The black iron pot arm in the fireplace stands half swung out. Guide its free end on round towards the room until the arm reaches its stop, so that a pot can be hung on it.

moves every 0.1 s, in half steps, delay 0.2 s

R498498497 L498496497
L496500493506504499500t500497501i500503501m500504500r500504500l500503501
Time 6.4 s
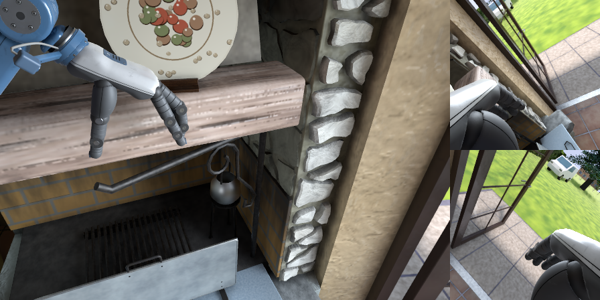C535 R592601255500600500595500531136t521485675i530648677m506649678r482650673l460647646e559525131 L459585378500600500405500468136t521515675i530352677m506351678r482350673l460353646e353595338

L496506489514508496500t500493501i500507501m500507500r500507500l500505503
L494516483523512496500t500490501i500510501m500510500r500510500l500507504
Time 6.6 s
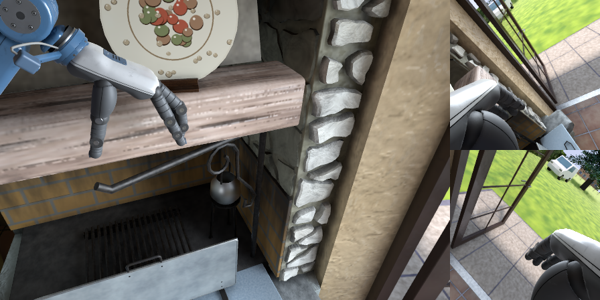C535 R592601255500600500595500531136t521485675i530648677m506649678r482650673l460647646e559525132 L459585378500600500405500468136t521515675i530352677m506351678r482350673l460353646e353595338

L493520481530516496500t500489500i500510500m500511500r500510500
L492524479533520497500t500490500i500509500m500511500r500511500l501506503
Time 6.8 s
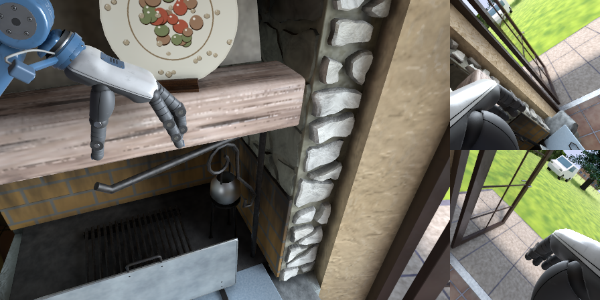C535 R592601255500600499595500531136t521485675i530648677m506649678r482650673l460647646e559525132 L458586377501600506404503471132t521510677i530358678m506356678r482356673l460356648e352597337

L490526480533520497500t500490500i500510500m500511500r500511500l501506503
L491528482535520496500t500490500i500510500m500511500r500511500l500508503
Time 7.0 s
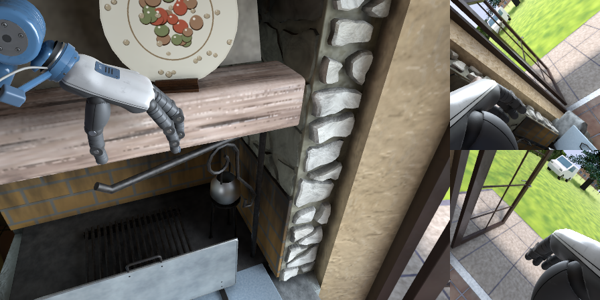C535 R592601255500600500595500531136t521485675i530648677m506649678r482650673l460647646e559525132 L458589376504598517403507478118t522503677i530364678m506363678r482362673l460361650e350601332

L491528485535520496500t500489500i500511500m500511500r500511500l500509503
L491530485534520498500t500489500i500511500m500511500r500511500l500507503
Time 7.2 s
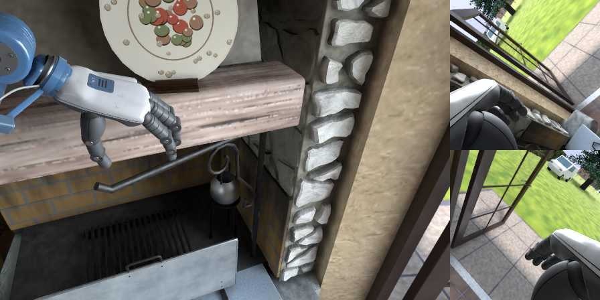C535 R592601255500600500595500531136t521485675i530648677m506649678r482650673l460647646e559525132 L457591375507596529402511486105t522497677i530371678m506370678r482370673l461365652e348605327

L491530485534520498500t500489500i500511500m500510500r500511500l500507502
L492530484534520498500t500490500i500511500m500510500r500510500l500509501
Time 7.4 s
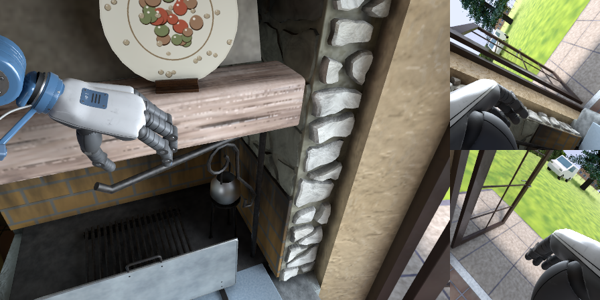C535 R592601255500600500595500531136t521485675i530648677m506649678r482650673l460647646e559525132 L457594374511591540401514495091t522490677i530377678m506378678r482377673l461371654e345610320

L491532485535520500500t500490500i500510500m500511500r500510500l500510500
L489532486536518502500t500490500i500505500m500505500r500505500l500510499
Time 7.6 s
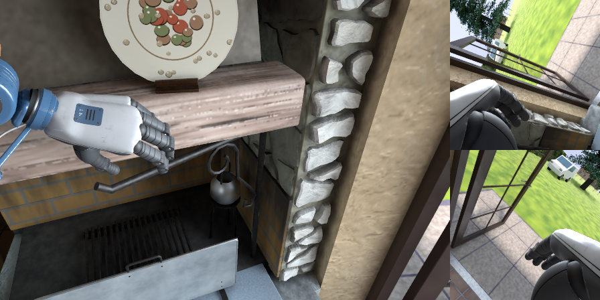C535 R592601255500600500595500531136t521485675i530648677m506649678r482650673l460647646e559525132 L456597374514585550401514504078t522483677i530385678m506384678r482384673l461375655e341614312

L490532487536518502500i500505500m500505500r500505500l500510500
L489532490534518503500t500498500i500504500m500503500r500504500l500504500
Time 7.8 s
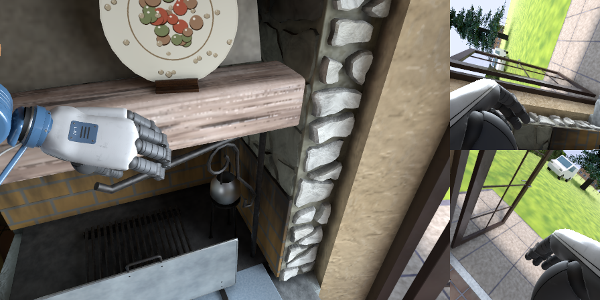C535 R592601255500600500595500531136t521485675i530648677m506649678r482650673l460647646e559525132 L456601373518578560402513513065t522477677i530391678m506391678r482390673l461383655e338617304

L489534490534518503500t500502500i500502500m500501500l500504500
L489536493535516504500t500495499i500504499m500502499
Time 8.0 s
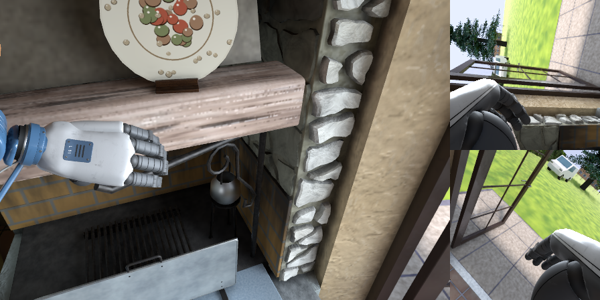C535 R592601255500600500595500531136t521485675i530648677m506649678r482650673l460647646e559525132 L455603373521570568403510520058t522473677i530393678m506393678r482392673l461389655e334619296

L490538492536516506500t500499500i500501500m500501500l500501500
L490536495536516509500t500498500i500502500l500501500
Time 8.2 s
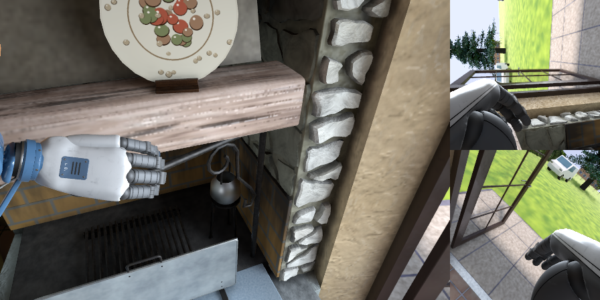C535 R592601255500600500595500531136t521485675i530648677m506649678r482650673l460647646e559525132 L454607372525561575404506527058t521474677i530395678m506394678r482394673l461390655e330619288

L489536497536514509500t500494499i500503499m500502500
L490538499535512512500t500501500i500499500m500501500
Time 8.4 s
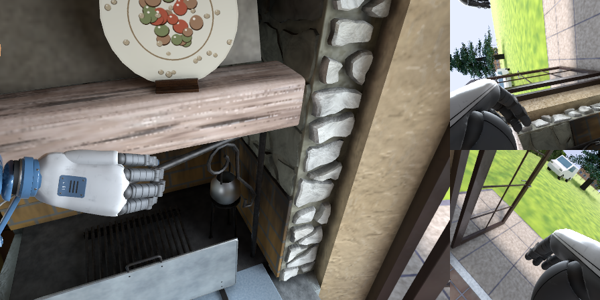C535 R592601255500600500595500531136t521485675i530648677m506649678r482650673l460647646e559525132 L454610372528552581406499533054t522471676i530396678m506395678r482394673l461391655e327619281

L488540500536512513500t500501500
L488540503535510516500
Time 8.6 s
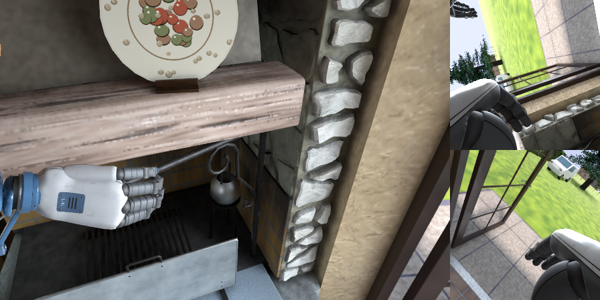C535 R592601255500600500595500531136t521485675i530648677m506649678r482650673l460647646e559525132 L453614373530542586407492537050t522468676i530398677m506396678r482394673l461392655e323617276

L489540504535508516500m500499500
L491538508535506519500e501506483
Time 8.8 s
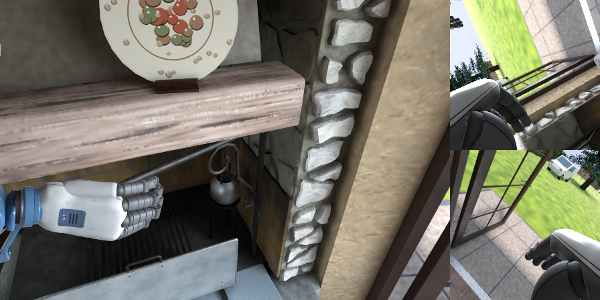C535 R592601255500600500595500531136t521485675i530648677m506649678r482650673l460647646e559525132 L452618373532532589410482539054t521471676i530396678m506396678r482394673l461392655e320615273

L490538511533502520500e512516481
L489536513532498523500e523528479
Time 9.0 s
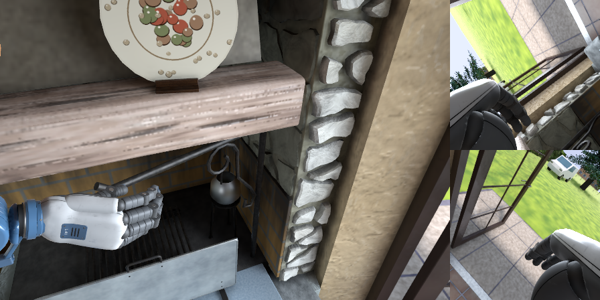C535 R592601255500600500595500531136t521485675i530648677m506649678r482650673l460647646e559525132 L451622375532522592412471538054t521471676i530396678m506396678r482394673l461392655e318613270

L489538516529496525500e533536478
L490536518527494526500
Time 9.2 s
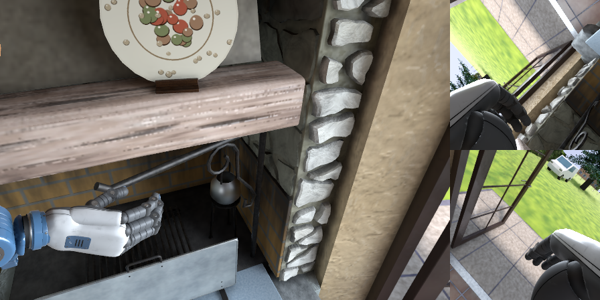C535 R592601255500600500595500531136t521485675i530648677m506649678r482650673l460647646e559525132 L450625376531513594415461534054t521471676i530395678m506395678r482394673l461392655e318615267

L492532521525490527500
L492532521525486530500
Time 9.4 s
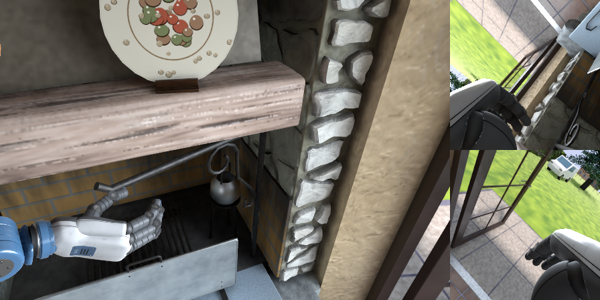C535 R592601255500600500595500531136t521485675i530648677m506649678r482650673l460647646e559525132 L449629379529505595418450528054t521471676i530395678m506395678r482394673l461392655e321618264

L493530523520482530500e565554484
L493526523517480529500e556542504
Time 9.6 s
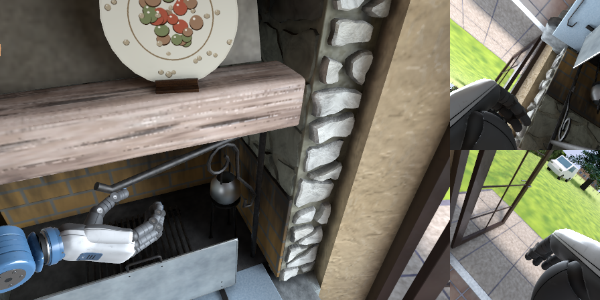C535 R592601255500600500595500531136t521485675i530648677m506649678r482650673l460647646e559525132 L448632381526498597423439519054t521471676i530395678m506395678r482394673l461392655e325622261

L494522525515478528500e548532522
L492522526513476530500e547530532
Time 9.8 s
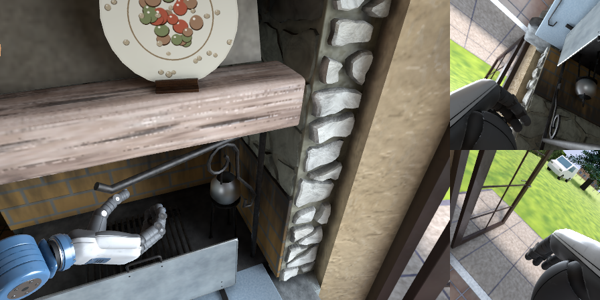C535 R592601255500600500595500531136t521485675i530648677m506649678r482650673l460647646e559525132 L448635384520493598429430510054t521471676i530395678m506395678r482394673l461392655e331628258

L493516527510474529500e563536527
L495516526508472528500e578544521
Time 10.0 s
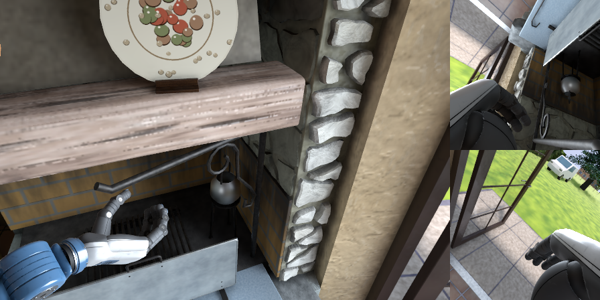C535 R592601255500600500595500531136t521485675i530648677m506649678r482650673l460647646e559525132 L447638387514489598437423500054t521471676i530395678m506395678r482394673l461392655e336631259

L497514523506472529500e577540528
L497512523503470528500e581536533
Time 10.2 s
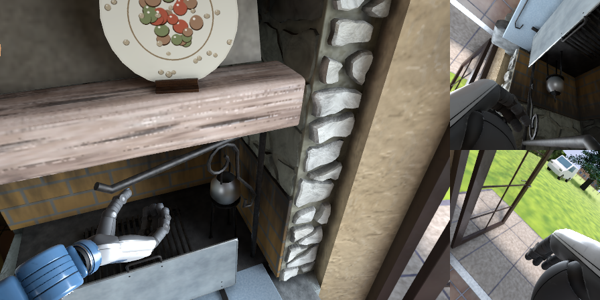C535 R592601255500600500595500531136t521485675i530648677m506649678r482650673l460647646e559525132 L446640390507486599446417492054t521471676i530395678m506395678r482394673l461392655e341634262

L497506523500470528500e588536534
L498506520498470527500
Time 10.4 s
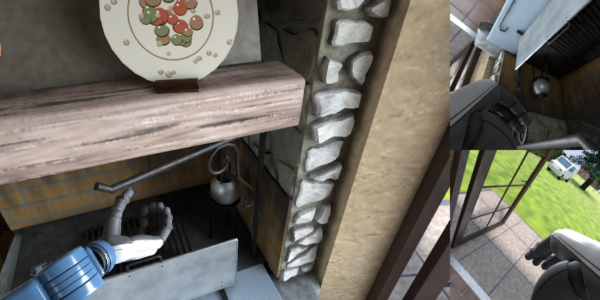C535 R592601255500600500595500531136t521485675i530648677m506649678r482650673l460647646e559525132 L446641392499483599456411485054t521471676i530395678m506395678r482394673l461392655e348638263

L497506518495470526500
L499502517491468524500
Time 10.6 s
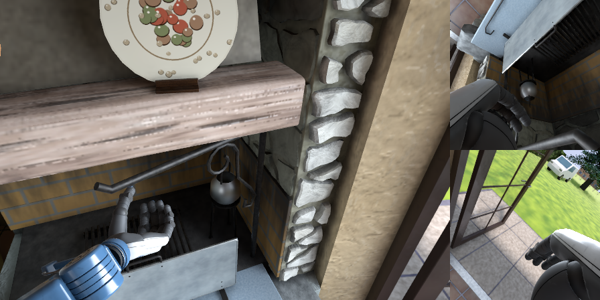C535 R592601255500600500595500531136t521485675i530648677m506649678r482650673l460647646e559524132 L445642395491482598467408480054t521471676i530395678m506395678r482394673l461392655e356641266

L499498514486468523500
L502498508483470522500
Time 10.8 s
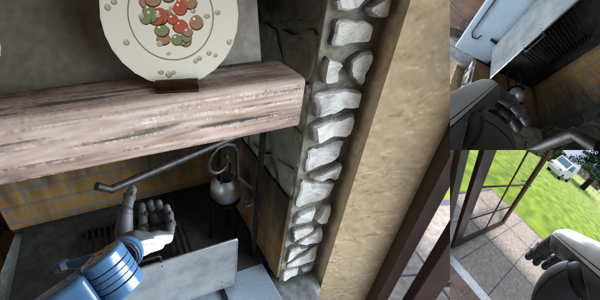C535 R592601255500600500595500531136t521485675i530648677m506649678r482650673l460647646e559525132 L445643397483482597479405479054t521471676i530395678m506395678r482394673l461392655e364644269

L502496503481474519500
L500494500480478514500
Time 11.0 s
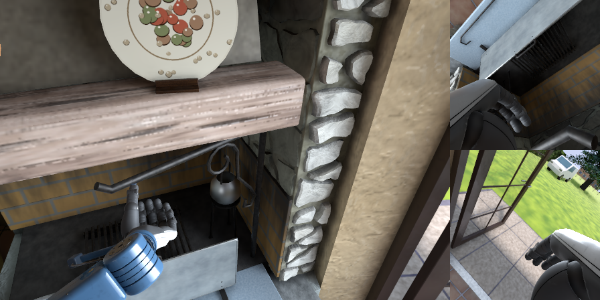C535 R592601255500600500595500531136t521485675i530648677m506649678r482650673l460647646e559525132 L445644398474485596490402482054t521471676i530395678m506395678r482394673l461392655e374646273

R497496495 L499492498482482509500
L498492497489488504500
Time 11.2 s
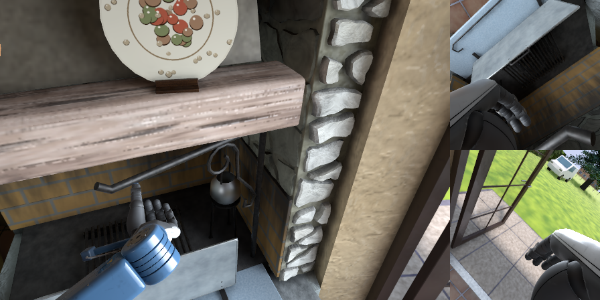C535 R592601255500600500595500531136t521485675i530648677m506649678r482650673l460647646e559525132 L445644399468489594498401488054t521471676i530395678m506395678r482394673l461392655e382647276

hold
hold
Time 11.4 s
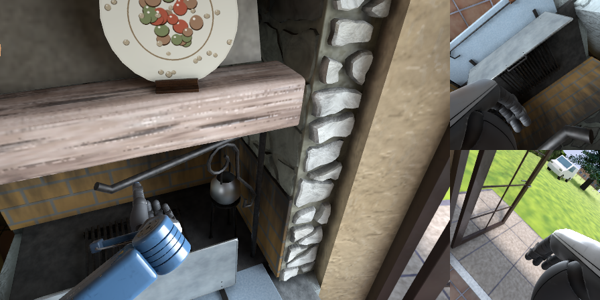C535 R592601255500600500595500531136t521485675i530648677m506649678r482650673l460647646e559524132 L445644399463493593502400493054t521471676i530395678m506395678r482394673l461392655e388647279

L496496498499498498500
hold
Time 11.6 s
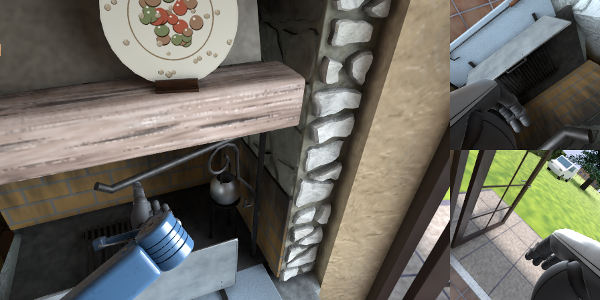C535 R592601255500600500595500531136t521485675i530648677m506649678r482650673l460647646e559524132 L445644399462494592503400494054t521471676i530395678m506395678r482394673l461392655e390647280

Ll500501500
L490498511t500497500i500504500m500503500r500504500l500504500
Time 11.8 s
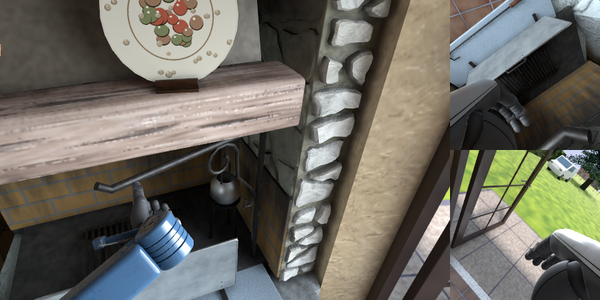C535 R592600255500600500595500531136t521485675i530648677m506649678r482650673l460647646e559524132 L445643399462494592502400495054t521471676i530395678m506395678r482394673l461392655e390647280

L477496532t500496500i500505500m500507500r500505500l500505500
L465494551i500505500m500504500r500505500l500505500
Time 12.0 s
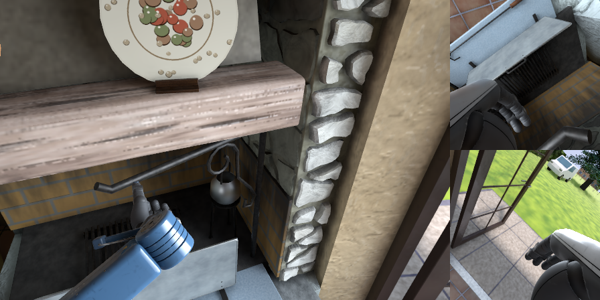C535 R592601255500600500595500531136t521485675i530648677m506649678r482650673l460647646e559524132 L445644399462495592502400495054t521471676i530396678m506395678r482395673l461392655e390647280

L462494558t500497500i500505500m500505500r500505500l500505500
L464494557t500497500i500505500m500504500r500505500l500505500
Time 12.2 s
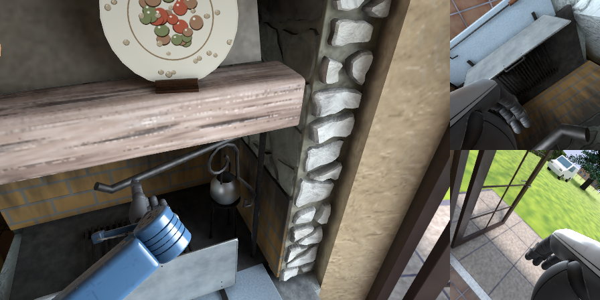C535 R593601255500600500595500531136t521485675i530648677m506649678r482650673l460647646e559524132 L442643403461494592502400495047t522468676i530399678m506400678r482399673l461396655e389647282

L469496546m500505500e499492526
L477494535t500497500i500505500m500505500r500505500l500505500
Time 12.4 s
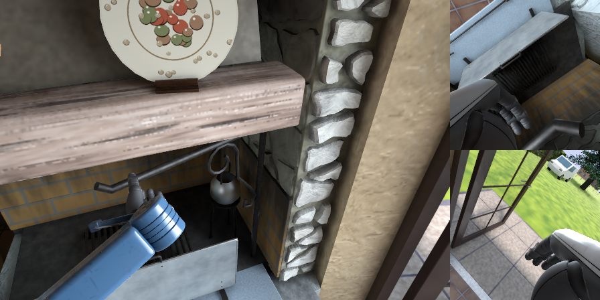C535 R592601255500600500595500531136t521485675i530648677m506649678r482650673l460647646e559524132 L439643410461494592502400495043t522467676i530402678m506402678r482401673l461399655e388646285

L483494522t500497500i500505500m500505500r500505500l500505500
L490494511t500497500i500505500m500505500r500505500l500505500
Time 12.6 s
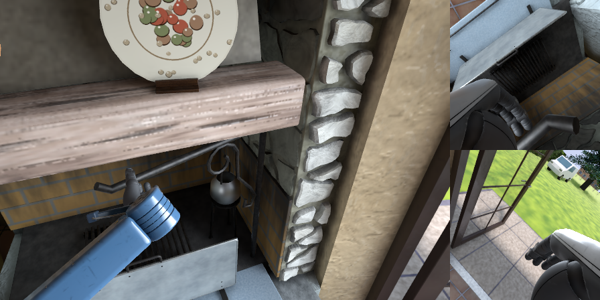C535 R592601255500600500595500531136t521485675i530648677m506649678r482650673l460647646e559524132 L436643415461494592502400495039t522465676i530405678m506405678r482404673l461401655e387645288

Lt500496500i500505500m500505500r500505500l500505500
L499496498i500505500m500505500r500505500l500505500
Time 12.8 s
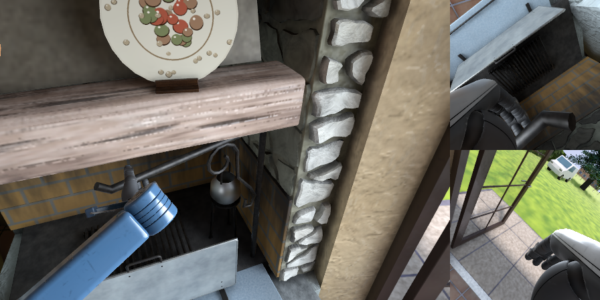C535 R592601255500600500595500531136t521485675i530648677m506649678r482650673l460647646e559524132 L434643418461494592502400495034t522463676i530408678m506408678r482408673l461405655e387644290

Lt499496500i500505500m500505500r500505500l500505500
Lt499496500i500506500m500505500r500505500l501505500
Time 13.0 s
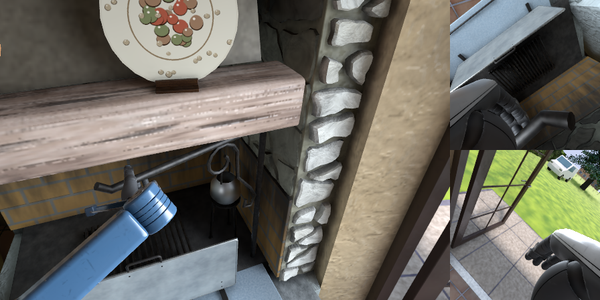C535 R592601255500600500595500531136t521485675i530648677m506649678r482650673l460647646e559524132 L434643418461495592502400495029t522461676i530411678m506411678r482411673l460408655e386644290

Lt500496500i500506500m500505500r500505500l501505500
Lt500496500i500506500m500505500r500505500l500505500
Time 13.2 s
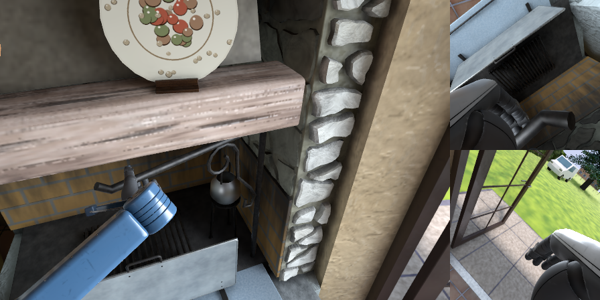C535 R592601255500600500595500531136t521485675i530648677m506649678r482650673l460647646e559524132 L434643418461495592502400495023t521459676i530415678m506414678r482414673l460411655e386644290

L498496497t500496500i500506500m500505500r500505500l500505500
Lt500496500i500506500m500505500r500500499l500505500
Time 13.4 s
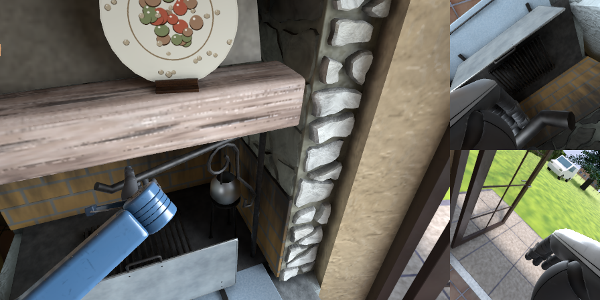C535 R592601255500600500595500531136t521485675i530648677m506649678r482650673l460647646e559524132 L434643418461495592502400495017t521457676i530418678m506417678r482417673l461415655e386644290

Lt500496500i500506499m500505500r500499499l500505500
L498496497t500496500m500505500l500505500
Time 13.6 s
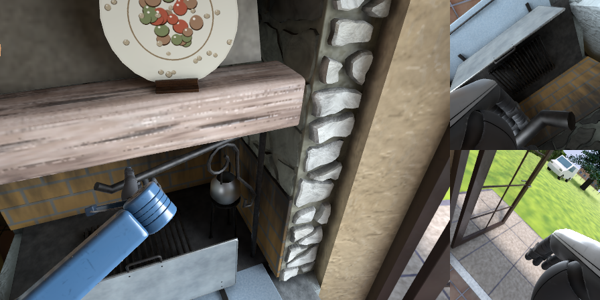C535 R592601255500600500595500531136t521485675i530648677m506649678r482650673l460647646e559524132 L434643418462495592502400495012t521454676i530422678m506421678r482418673l461418655e386644290

Lt500495500i500502500
Lt500495500l501500500
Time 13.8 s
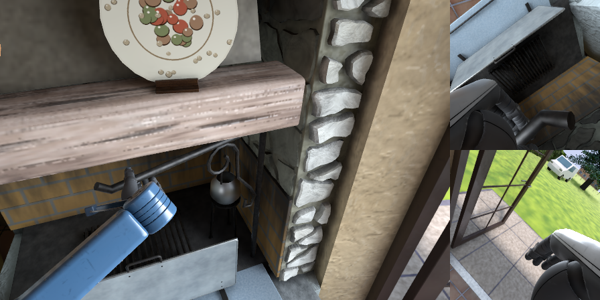C535 R592601255500600500595500531136t521485675i530648677m506649678r482650673l460647646e559524132 L434643418461495592502400495006t522452676i530426678m506424678r482417672l461421655e386644290

Lt500493498i500503499m500501499l501501500
Lt502481494i499510496m500504498r500502499
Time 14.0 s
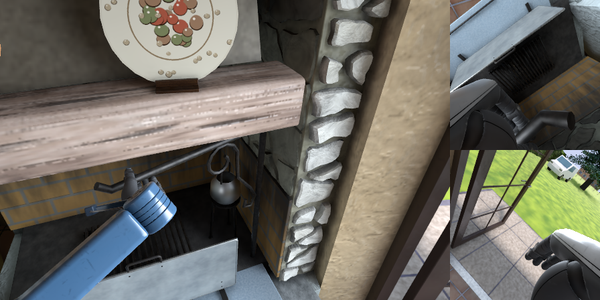C535 R592601255500600500595500531136t521485675i530648677m506649678r482650673l460647646e559524132 L434643418462495592502400495003t521451677i530426678m506426678r482417672l460422655e386644290

Lt503471488i499515493m500507496r500503499l500502499
Lt503470488i499514494r501504499l500503499
L500498496502500499500t503470488i499514494m500506497
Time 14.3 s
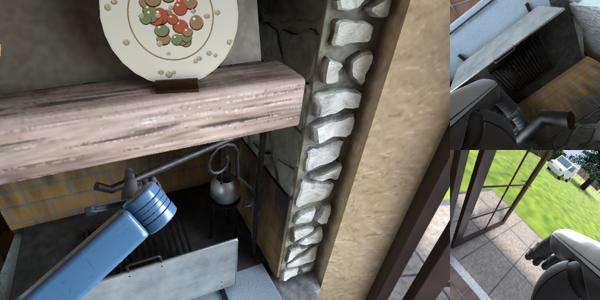C535 R592601255500600500595500531136t521485675i530648677m506649678r482650673l460647646e559524132 L434643418462495592502400495000t522449676i530428678m506427677r482417672l461422656e386644290

hold
Lr500504499
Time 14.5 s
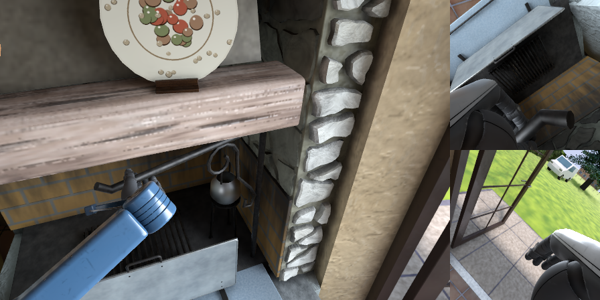C535 R592601255500600500595500531136t521485675i530648677m506649678r482650673l460647646e559524132 L434643418462495592502400495000t522447675i530430676m506429676r482417672l461422655e386644290

L507500484502496499500i498514494m501506497r500503499
L519500470502492499500
